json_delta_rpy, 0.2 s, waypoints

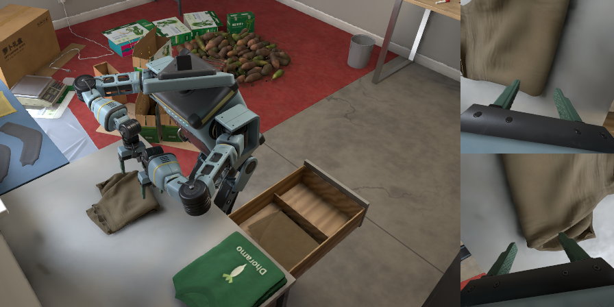R 345 -102 253, 12 6 -99, 98 -14 11, 84. L 361 78 255, 12 -5 -99, -98 16 -12, 68. Base. Camera 896 1161 1558, -49 -55 -68, -76 65 2

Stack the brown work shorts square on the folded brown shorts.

{"right": {"position": {"x": -0.5, "y": -0.7, "z": -15.5}, "rotation": {"roll": 0.0, "pitch": 0.1, "yaw": 0.8}}, "left": {"position": {"x": 0.1, "y": 0.1, "z": -16.4}, "rotation": {"roll": 0.0, "pitch": 0.0, "yaw": 0.2}}, "base": {"forward": 0.6, "left": 0.2, "turn_left": 0.0}}
